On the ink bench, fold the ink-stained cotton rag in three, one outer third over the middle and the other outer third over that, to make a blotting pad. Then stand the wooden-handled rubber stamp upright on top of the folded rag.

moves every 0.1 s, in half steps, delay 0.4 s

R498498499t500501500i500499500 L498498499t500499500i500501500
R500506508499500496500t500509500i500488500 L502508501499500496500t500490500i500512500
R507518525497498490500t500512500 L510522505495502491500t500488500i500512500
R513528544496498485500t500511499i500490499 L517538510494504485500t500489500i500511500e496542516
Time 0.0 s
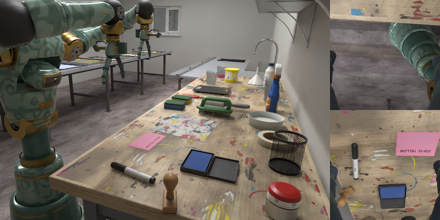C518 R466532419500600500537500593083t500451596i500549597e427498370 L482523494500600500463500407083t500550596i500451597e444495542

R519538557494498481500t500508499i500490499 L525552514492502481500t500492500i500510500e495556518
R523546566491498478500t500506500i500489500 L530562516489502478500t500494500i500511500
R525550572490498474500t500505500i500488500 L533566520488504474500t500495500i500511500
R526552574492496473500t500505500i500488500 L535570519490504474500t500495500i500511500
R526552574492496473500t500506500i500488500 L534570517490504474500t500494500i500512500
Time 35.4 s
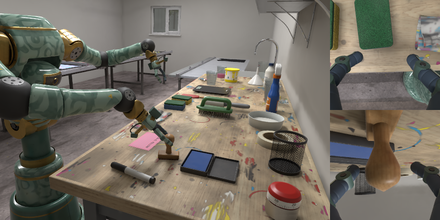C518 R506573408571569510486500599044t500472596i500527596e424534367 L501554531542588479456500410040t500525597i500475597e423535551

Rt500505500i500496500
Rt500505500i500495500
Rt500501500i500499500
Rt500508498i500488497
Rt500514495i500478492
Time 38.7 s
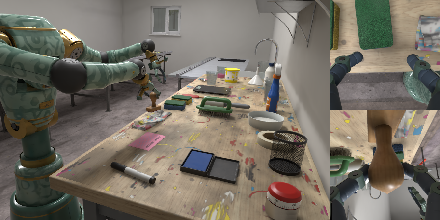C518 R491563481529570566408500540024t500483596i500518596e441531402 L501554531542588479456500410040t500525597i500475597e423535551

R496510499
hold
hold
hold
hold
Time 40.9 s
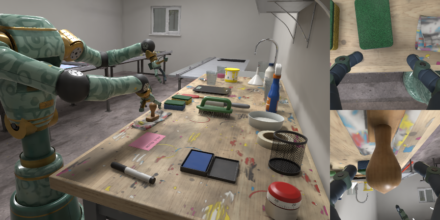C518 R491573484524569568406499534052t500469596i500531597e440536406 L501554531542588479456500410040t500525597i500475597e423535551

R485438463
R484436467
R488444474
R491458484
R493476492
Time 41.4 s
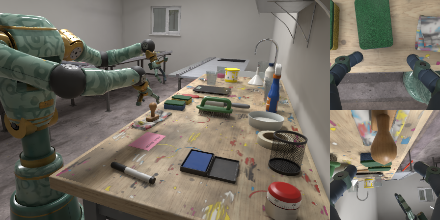C518 R488563477524569568406499534052t500469596i500531597e441531398 L501554531542588479456500410040t500525597i500475597e423535551

hold
hold
R498498499
hold
hold
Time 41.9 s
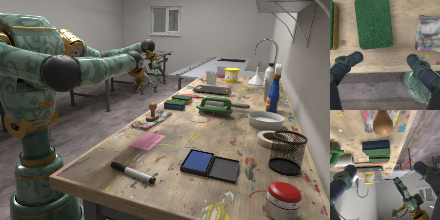C518 R487553473524569568406499534052t500469596i500531597e440525391 L501554531542588479456500410040t500525597i500475597e423535551

hold
hold
hold
hold
hold
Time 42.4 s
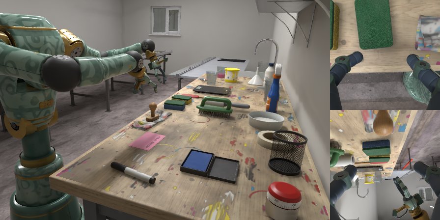C518 R487553473524569568406499534052t500469596i500531597e440524391 L501554531542588479456500410040t500525597i500475597e423535551

hold
hold
hold
hold
hold
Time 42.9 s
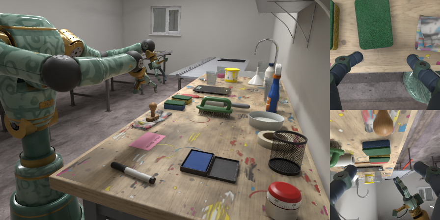C518 R487553473524569568406499534052t500469596i500531597e440524391 L501554531542588479456500410040t500525597i500475597e423535551

done
